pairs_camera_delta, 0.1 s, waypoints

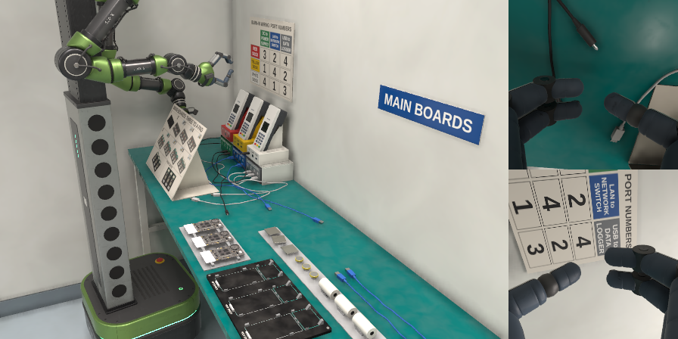R -85 -399 1760, 85 -36 37, -17 -87 -46, 21, tips 0 -20 129, 12 18 131, -12 19 131. L -343 -156 2201, 1 92 39, 43 34 -83, 18, tips 0 18 129, 12 -17 131, -12 -17 131. Base. Camera 1557, 0 -93 -38

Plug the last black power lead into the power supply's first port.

R: position x=+0 y=+0 z=+0 rotation rx=-0.1 ry=-0.2 rz=+0.1 grip=+1 thumb thumb_x=+0 thumb_y=-1 thumb_z=+0 index index_x=+0 index_y=+0 index_z=+0 middle middle_x=+0 middle_y=+0 middle_z=+0 | L: position x=+4 y=-1 z=+4 rotation rx=-0.9 ry=-28.7 rz=-11.5 grip=-1 thumb thumb_x=+0 thumb_y=+0 thumb_z=+0 index index_x=+0 index_y=-1 index_z=+0 middle middle_x=+0 middle_y=+0 middle_z=+0 | base forward=+0 left=+0 turn_left=+0.0
